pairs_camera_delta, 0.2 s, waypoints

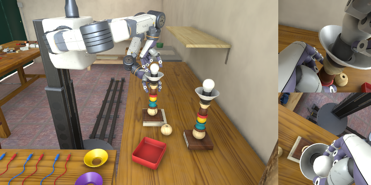R 76 -122 885, 49 81 32, -86 39 34, 31, tips 15 16 124, 15 77 125, 6 45 63, -10 42 56, -22 42 51. L 74 -14 946, 14 88 -46, -98 7 -16, 32, tips 15 -14 124, 15 -79 125, 6 -44 74, -10 -40 66, -22 -39 60. Base. Camera 588, 1 -89 -45

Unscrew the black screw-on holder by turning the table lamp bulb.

R: position x=+0 y=+0 z=+1 rotation rx=+0.2 ry=+27.7 rz=+13.8 grip=+1 thumb thumb_x=+0 thumb_y=-1 thumb_z=+0 index index_x=+0 index_y=+1 index_z=+0 middle middle_x=+0 middle_y=-1 middle_z=+1 ring ring_x=+0 ring_y=+0 ring_z=+0 little little_x=+0 little_y=+0 little_z=+0 | L: position x=+0 y=+0 z=+0 thumb thumb_x=+0 thumb_y=+0 thumb_z=+0 index index_x=+0 index_y=+0 index_z=+0 middle middle_x=-1 middle_y=+0 middle_z=+0 ring ring_x=+0 ring_y=+0 ring_z=+0 little little_x=+0 little_y=+0 little_z=+0
